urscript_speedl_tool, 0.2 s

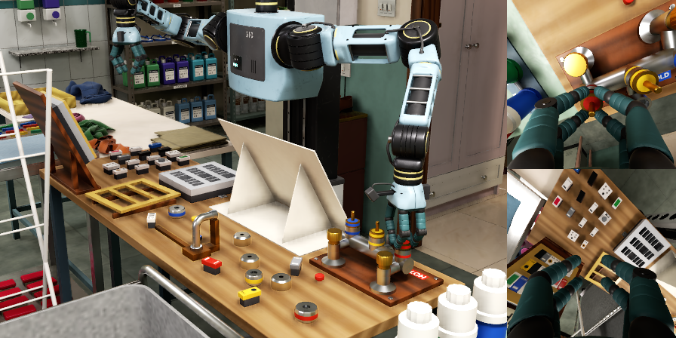R -399 329 2069, 0 100 0, 97 0 -26, 27, tips 19 -22 131, 19 22 131, -19 22 131, -19 -22 131. L 317 575 1278, 0 100 0, -21 0 98, 5, tips 19 11 129, 19 -11 130, -19 -10 130, -19 11 130. Base. Camera 684, 0 31 95, 100 1 0

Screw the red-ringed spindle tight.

speedl(in_tool([0.000, 0.000, 0.000, 0.00, 0.00, 0.00]), a=5) # right
rq_move(193) # right
set_thumb([0.000, 0.000, 0.000]) # right
set_index([0.000, 0.000, 0.000]) # right
set_middle([0.000, 0.000, 0.000]) # right
set_ring([0.000, 0.000, 0.000]) # right
speedl(in_tool([-0.005, 0.003, 0.005, 0.00, 0.00, 0.24]), a=5) # left
rq_move(255) # left
set_thumb([0.005, 0.036, 0.010]) # left
set_index([0.000, -0.065, 0.025]) # left
set_middle([0.000, -0.061, 0.021]) # left
set_ring([0.000, 0.066, 0.025]) # left
set_base([0.000, 0.000, 0.00])
